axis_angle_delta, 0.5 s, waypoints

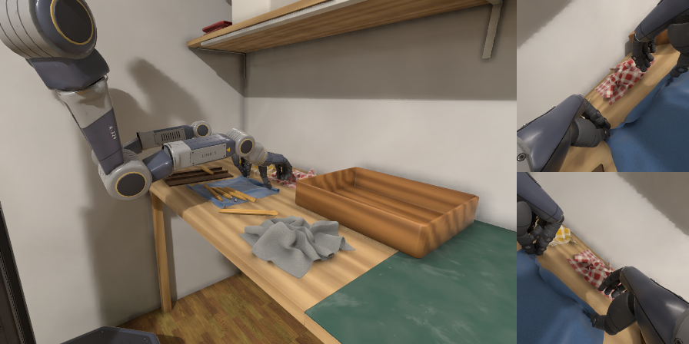R 646 -68 791, 34 7 -94, 92 19 35, 44, tips 15 18 124, 21 76 126, 4 76 126, -13 77 122, -27 79 109. L 639 102 783, 27 -7 -96, -93 23 -27, 0, tips 14 -41 125, 21 -52 126, 6 -48 126, -13 -47 122, -28 -49 109. Base. Camera 74 -766 1070, 56 78 -27, 81 -58 1

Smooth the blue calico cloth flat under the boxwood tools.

right position: -1.1 -2.3 1.6; rotation: -0.22 0.98 0.02 10.8; gripper: 3.7; thumb: 0.0 0.3 0.0; index: 0.0 -0.3 0.0; middle: 0.0 -0.1 -0.1; ring: 0.0 -0.5 0.0; little: 0.0 -0.5 0.0
left position: 0.0 0.0 0.0; thumb: 0.5 -3.0 -1.4; index: -0.2 1.8 -0.8; middle: -0.1 1.0 -0.5; ring: 0.0 -0.1 0.0; little: 0.0 0.0 0.0
base: 0.0 0.0 0.0
